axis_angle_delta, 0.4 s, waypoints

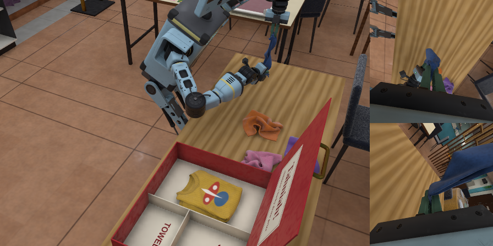R 504 -45 996, 29 88 -39, 40 26 88, 4. L 498 5 1193, -1 -7 -100, 99 11 -2, 6. Base. Camera 785 -1650 2056, -32 67 -67, 90 43 0

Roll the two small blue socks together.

right position: 0.0 0.0 0.0; rotation: -0.29 -0.87 0.40 23.3; gripper: 0.0
left position: -0.1 0.1 -0.5; rotation: -0.67 0.07 -0.74 2.6; gripper: 0.5
base: 0.0 0.1 0.0
